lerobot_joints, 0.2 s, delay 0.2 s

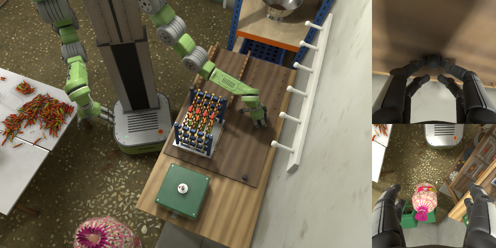R joints -11 -30 91 57 105 165 26, 441 -127 255, 0 0 -100, 0 100 0, 126, tips 18 -74 147, 18 74 147, -18 74 147, -18 -74 147. L joints 49 30 6 48 149 72 97, 450 688 36, 13 41 -90, -95 30 0, 20, tips 18 17 147, 18 -19 148, -18 -16 146, -18 16 147. Torso joints 804. Base. Camera 1084 187 1373, -45 6 -89, 15 99 -1
{"right_j1.pos": -11.1, "right_j2.pos": -30.2, "right_j3.pos": 91.1, "right_j4.pos": 57.3, "right_j5.pos": 104.8, "right_j6.pos": 164.9, "right_j7.pos": 25.8, "right_grip.pos": 100, "right_thumb_x.pos": 18.4, "right_thumb_y.pos": -73.9, "right_thumb_z.pos": 146.7, "right_index_x.pos": 18.4, "right_index_y.pos": 73.7, "right_index_z.pos": 146.7, "right_middle_x.pos": -18.4, "right_middle_y.pos": 73.7, "right_middle_z.pos": 146.7, "right_ring_x.pos": -18.4, "right_ring_y.pos": -73.7, "right_ring_z.pos": 146.7, "left_j1.pos": 49.0, "left_j2.pos": 30.0, "left_j3.pos": 6.4, "left_j4.pos": 48.0, "left_j5.pos": 148.6, "left_j6.pos": 72.4, "left_j7.pos": 96.9, "left_grip.pos": 16, "left_thumb_x.pos": 18.4, "left_thumb_y.pos": 17.0, "left_thumb_z.pos": 147.4, "left_index_x.pos": 18.4, "left_index_y.pos": -19.4, "left_index_z.pos": 147.7, "left_middle_x.pos": -18.4, "left_middle_y.pos": -15.6, "left_middle_z.pos": 146.4, "left_ring_x.pos": -18.4, "left_ring_y.pos": 15.7, "left_ring_z.pos": 146.6, "t1.pos": 803.9, "forward.pos": 0.0, "left.pos": 0.0, "turn_left.pos": 0.0}

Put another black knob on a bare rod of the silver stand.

{"right_j1.pos": -11.0, "right_j2.pos": -30.3, "right_j3.pos": 91.2, "right_j4.pos": 57.4, "right_j5.pos": 104.8, "right_j6.pos": 164.9, "right_j7.pos": 25.8, "right_grip.pos": 100, "right_thumb_x.pos": 18.4, "right_thumb_y.pos": -73.8, "right_thumb_z.pos": 146.7, "right_index_x.pos": 18.4, "right_index_y.pos": 73.6, "right_index_z.pos": 146.7, "right_middle_x.pos": -18.4, "right_middle_y.pos": 73.6, "right_middle_z.pos": 146.7, "right_ring_x.pos": -18.4, "right_ring_y.pos": -73.6, "right_ring_z.pos": 146.7, "left_j1.pos": 49.2, "left_j2.pos": 28.4, "left_j3.pos": 8.4, "left_j4.pos": 50.4, "left_j5.pos": 148.1, "left_j6.pos": 75.7, "left_j7.pos": 94.2, "left_grip.pos": 3, "left_thumb_x.pos": 18.4, "left_thumb_y.pos": 11.0, "left_thumb_z.pos": 144.3, "left_index_x.pos": 18.4, "left_index_y.pos": -10.8, "left_index_z.pos": 144.6, "left_middle_x.pos": -18.4, "left_middle_y.pos": -9.1, "left_middle_z.pos": 144.3, "left_ring_x.pos": -18.4, "left_ring_y.pos": 8.5, "left_ring_z.pos": 143.6, "t1.pos": 803.9, "forward.pos": 0.0, "left.pos": 0.0, "turn_left.pos": 0.0}
